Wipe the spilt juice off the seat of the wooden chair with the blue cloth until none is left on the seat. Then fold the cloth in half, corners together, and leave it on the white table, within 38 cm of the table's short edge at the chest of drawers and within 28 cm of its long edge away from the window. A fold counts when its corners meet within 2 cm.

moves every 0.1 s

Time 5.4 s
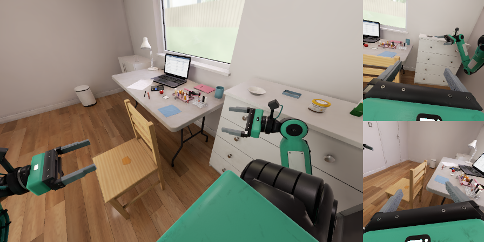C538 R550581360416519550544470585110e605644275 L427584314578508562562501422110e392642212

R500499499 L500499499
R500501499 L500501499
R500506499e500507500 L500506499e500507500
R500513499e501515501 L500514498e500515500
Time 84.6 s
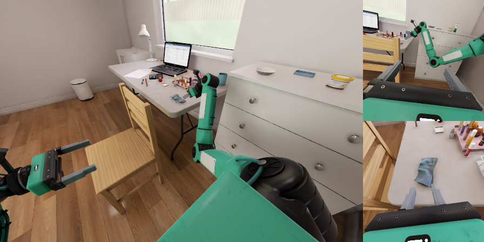C538 R507595440446565554568495574039e529628348 L428585313578509562562501422110e393642211

R472506530508500493484
R468506534510500492500
R466506536510500491486e493490506
R466507537510500491500e493488507
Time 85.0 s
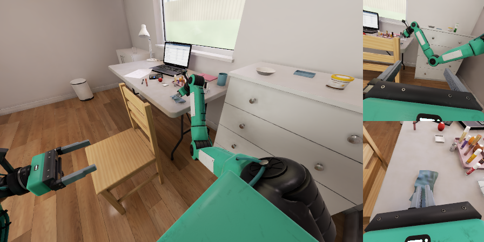C538 R494599455454564562566477572009e526625350 L428585313578509562562501422110e393642211

R467507536510500492491e491487508
R472507531509500493500
R477507524507500495500
R483510516505500497500
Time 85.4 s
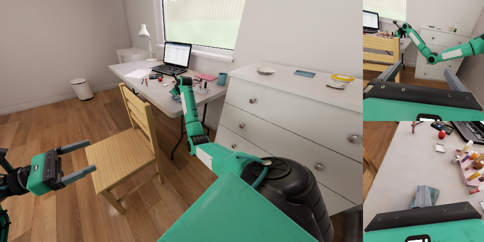C538 R482602468459560568563464569000e523619353 L428585313578509562562501422110e393642211

R489513510
R493514506
R495511504
R499506501
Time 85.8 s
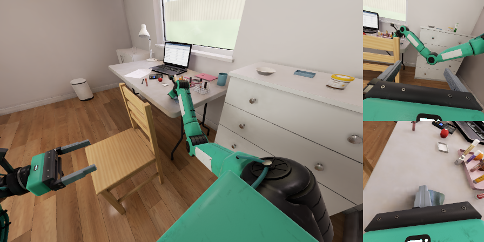C538 R479608471460560569563463569000e521619353 L428585313578509562562501422110e393642211

R504503500
R508500499
R509500499
R510500499
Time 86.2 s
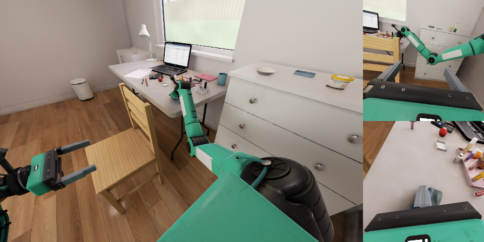C538 R482608471460559570563463568000e522620353 L428585313578509562562501422110e393642211

R509500500
R506500500
hold
hold
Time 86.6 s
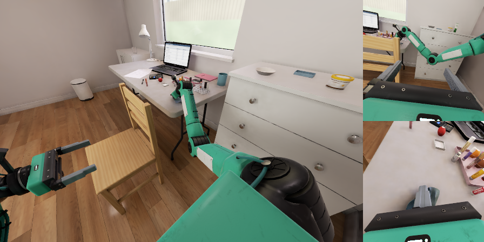C538 R484608471460559570563463568000e524621353 L428585313578509562562501422110e393642211

hold
R501491498499500500500
R503482496498501501521
R506480492494501503500
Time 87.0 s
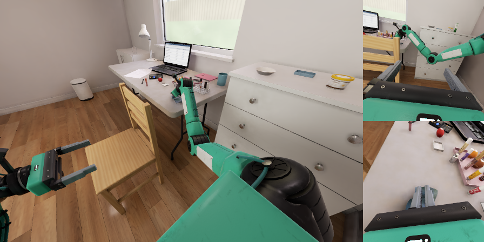C538 R485604470459561569564465569018e523619353 L428585313578509562562501422110e393642211

R508486488489501505535
R509491486486501507500e502490507
R510493485486501508520
R510495485486500508500
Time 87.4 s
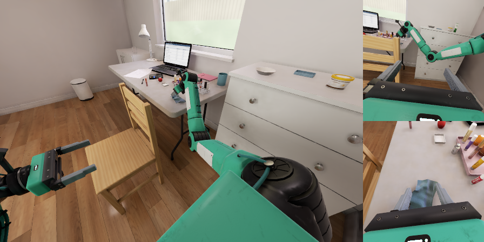C538 R489601464454568556567486573062e523616356 L428585313578509562562501422110e393642211

R508495486487500507508
R507496489490501505500
R505497492493501503500
hold
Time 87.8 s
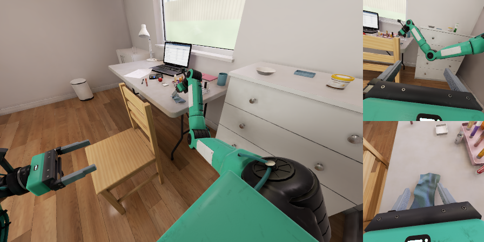C538 R492600461449572547568500573070e523613357 L428585313578509562562501422110e393642211

hold
hold
R497501507502502502483
R494503516504505504462
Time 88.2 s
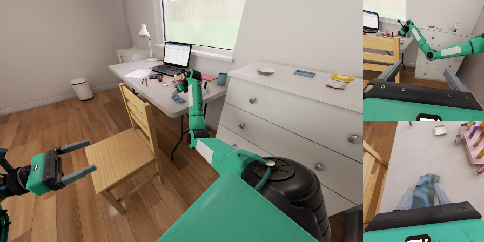C538 R491601463449570549570500572044e523613358 L428585313578509562562501422110e392642211

R491506521505506505500
R491506522505506504496
R493508517503505503500
R495510511502503502500
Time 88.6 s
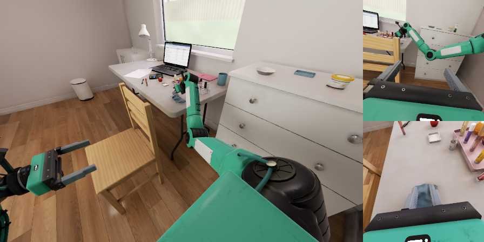C538 R488604471449565556575501566030e521612357 L428585313578509562562501422110e393642211

R497511506
R497510504
R498506501
hold
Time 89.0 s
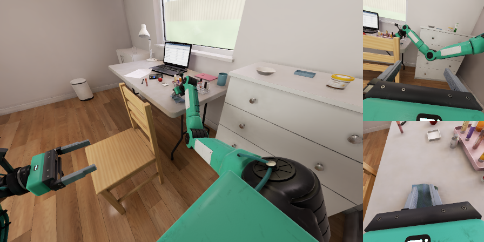C538 R486608473449564557575501566030e520613357 L428585313578509562562501422110e393642211

hold
hold
R501498500500500500490
R501498501500500500490
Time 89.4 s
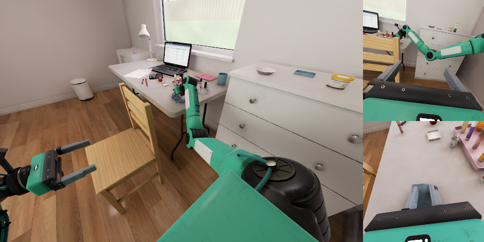C538 R487608473449564557575501566020e520613357 L428585313578509562562501422110e393642211

R502498501500500500490
R502499500500500500490
R502499500500500500491
R502499500501500500496
